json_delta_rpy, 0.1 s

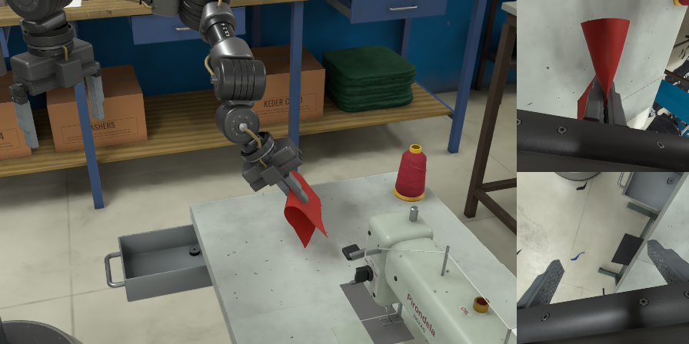R 449 87 453, 0 0 -100, 0 100 0, 110. L 629 464 198, 47 36 -81, 64 49 59, 2. Camera 1221 -379 885, -55 66 -52, 77 64 0

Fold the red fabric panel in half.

{"left": {"position": {"x": 1.5, "y": 1.0, "z": -3.9}, "rotation": {"roll": 2.1, "pitch": -2.8, "yaw": 0.0}, "grip": 0.00}}
